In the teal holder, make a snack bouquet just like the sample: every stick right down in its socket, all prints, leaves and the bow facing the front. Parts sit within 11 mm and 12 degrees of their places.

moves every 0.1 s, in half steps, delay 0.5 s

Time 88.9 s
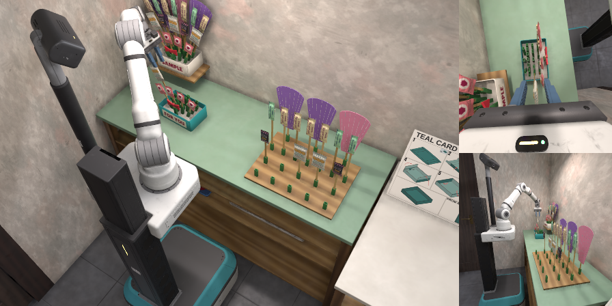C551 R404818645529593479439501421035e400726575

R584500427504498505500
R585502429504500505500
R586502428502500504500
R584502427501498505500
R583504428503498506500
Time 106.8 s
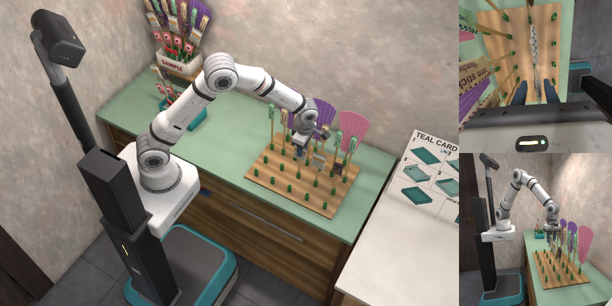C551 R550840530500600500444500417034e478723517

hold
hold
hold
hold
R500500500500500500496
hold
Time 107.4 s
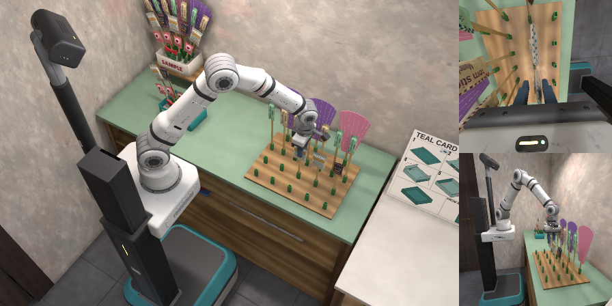C551 R551841530501600500444501417022e479724517

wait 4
R498484499
R498468499
R500454500
R500450500
R495452504
R485458510
R466464527
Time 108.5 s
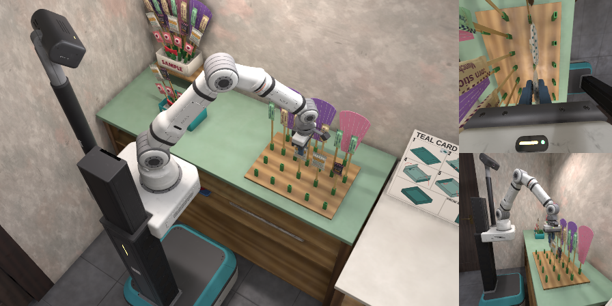C551 R550839530501600500444501417012e478723517

R448470541
R430474556
R420480567502502501500
R415486571
R412490571
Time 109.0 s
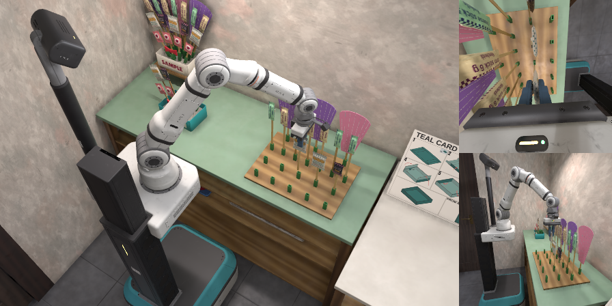C551 R548828531501600500444501417012e472718517

R412490571
R413490570501502503500
R413490570
R413492570
R412492571
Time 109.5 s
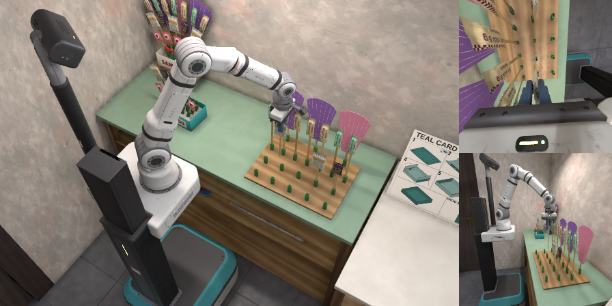C551 R529822547501600501444501417012e458710521

R412492571502502501500
R414492572
R414492572
R412492571
R412492571500502500500
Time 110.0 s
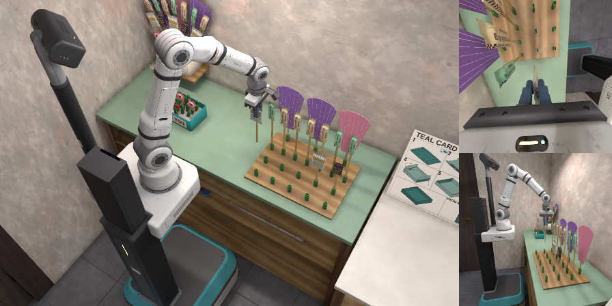C551 R506820565500600501443501418012e445705525

R413492570
R414492572502502501500
R414492572
R412494571501502503500
R412494571
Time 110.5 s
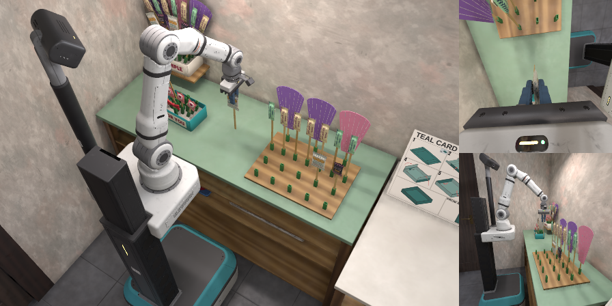C551 R483818584500600501442501419012e434703528

R414494572
R414494572502502501500
R411494573
R411496573
R414498572
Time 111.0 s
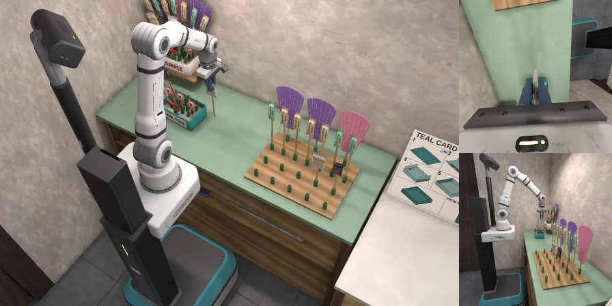C551 R460816602500600501440501420012e427703533

R420504567
R426508559500502500500
R444512544
R465512528
R485506514
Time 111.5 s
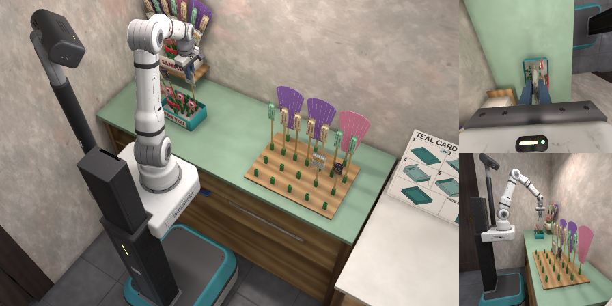C551 R437815620500600501440501420012e421705542

R495500504500500500500
hold
hold
hold
R502504501
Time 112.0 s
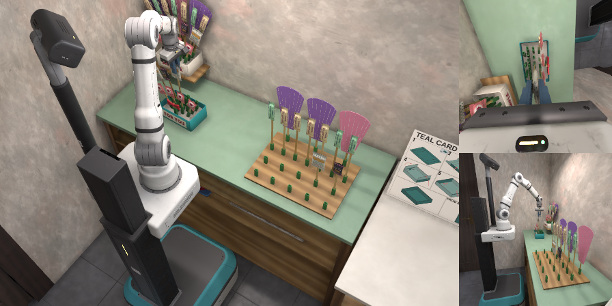C551 R422817632501600501439501421012e416709552

R502506501
R502508501
R500508500
R500510500
R500510500
R500512500
